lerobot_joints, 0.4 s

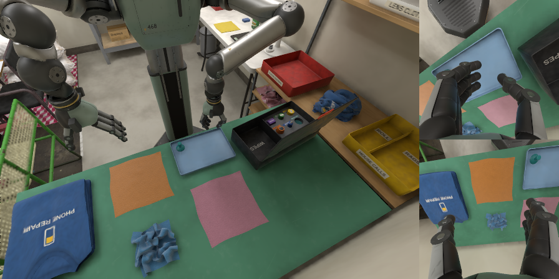R joints 135 46 -136 106 -71 25 52, 515 -325 356, 0 0 -100, 0 100 0, 126, tips 0 -75 145, 23 74 147, 0 74 147, -23 74 147. L joints 90 26 -112 115 -70 -10 54, 411 97 140, 0 0 -100, 55 83 0, 30, tips 0 25 145, 23 -23 147, 0 -23 147, -23 -23 147. Torso joints 830. Base. Camera 955 -128 820, -55 21 -81, 35 94 0
{"right_j1.pos": 134.7, "right_j2.pos": 46.5, "right_j3.pos": -136.1, "right_j4.pos": 106.2, "right_j5.pos": -71.2, "right_j6.pos": 24.8, "right_j7.pos": 51.7, "right_grip.pos": 100, "right_thumb_x.pos": 0.0, "right_thumb_y.pos": -75.3, "right_thumb_z.pos": 145.1, "right_index_x.pos": 23.0, "right_index_y.pos": 73.6, "right_index_z.pos": 146.7, "right_middle_x.pos": 0.0, "right_middle_y.pos": 73.6, "right_middle_z.pos": 146.7, "right_ring_x.pos": -23.0, "right_ring_y.pos": 73.6, "right_ring_z.pos": 146.7, "left_j1.pos": 89.5, "left_j2.pos": 25.9, "left_j3.pos": -111.8, "left_j4.pos": 115.2, "left_j5.pos": -70.0, "left_j6.pos": -9.5, "left_j7.pos": 54.1, "left_grip.pos": 24, "left_thumb_x.pos": 0.0, "left_thumb_y.pos": 24.7, "left_thumb_z.pos": 145.3, "left_index_x.pos": 23.0, "left_index_y.pos": -22.8, "left_index_z.pos": 146.8, "left_middle_x.pos": 0.0, "left_middle_y.pos": -23.1, "left_middle_z.pos": 146.9, "left_ring_x.pos": -23.0, "left_ring_y.pos": -22.8, "left_ring_z.pos": 146.9, "t1.pos": 830.5, "forward.pos": 0.0, "left.pos": 0.0, "turn_left.pos": 0.0}

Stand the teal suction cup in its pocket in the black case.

{"right_j1.pos": 134.5, "right_j2.pos": 46.5, "right_j3.pos": -136.1, "right_j4.pos": 106.3, "right_j5.pos": -71.0, "right_j6.pos": 24.6, "right_j7.pos": 51.8, "right_grip.pos": 100, "right_thumb_x.pos": 0.0, "right_thumb_y.pos": -75.3, "right_thumb_z.pos": 145.1, "right_index_x.pos": 23.0, "right_index_y.pos": 73.6, "right_index_z.pos": 146.8, "right_middle_x.pos": 0.0, "right_middle_y.pos": 73.6, "right_middle_z.pos": 146.8, "right_ring_x.pos": -23.0, "right_ring_y.pos": 73.6, "right_ring_z.pos": 146.8, "left_j1.pos": 87.5, "left_j2.pos": 10.6, "left_j3.pos": -110.3, "left_j4.pos": 107.9, "left_j5.pos": -71.0, "left_j6.pos": -8.3, "left_j7.pos": 57.4, "left_grip.pos": 24, "left_thumb_x.pos": 0.0, "left_thumb_y.pos": 24.7, "left_thumb_z.pos": 145.4, "left_index_x.pos": 23.0, "left_index_y.pos": -23.1, "left_index_z.pos": 146.9, "left_middle_x.pos": 0.0, "left_middle_y.pos": -23.0, "left_middle_z.pos": 146.9, "left_ring_x.pos": -23.0, "left_ring_y.pos": -22.6, "left_ring_z.pos": 147.0, "t1.pos": 832.8, "forward.pos": 0.0, "left.pos": 0.0, "turn_left.pos": 0.0}
